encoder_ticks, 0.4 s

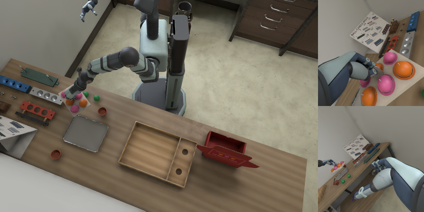R joints 115 78 62 93 14 -56 -11, 485 -270 191, -30 94 -17, 95 27 -18, 81, tips 13 -10 103, 18 89 104, 3 90 105, -11 90 102. L joints 169 16 -1 119 25 0 16, 517 330 190, 22 -6 -97, -80 -58 -15, 0, tips 13 -34 104, 20 -44 106, 5 -43 105, -8 -37 47. Torso joints 610. Base. Camera 46 899 1354, -2 -40 -92, -100 1 2
3355,2940,2748,3101,2209,1412,1925,81,13,-10,103,18,89,104,3,90,105,-11,90,102,3969,2232,2037,3405,2331,2050,2234,0,13,-34,104,20,-44,106,5,-43,105,-8,-37,47,610,0,0,2048

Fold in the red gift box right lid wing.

3354,2940,2748,3100,2208,1411,1924,81,13,-10,103,18,89,104,3,90,105,-11,90,102,3979,2268,2256,3470,2442,2051,2247,0,16,-64,86,15,-25,96,4,-28,96,-8,-37,47,611,0,0,2048
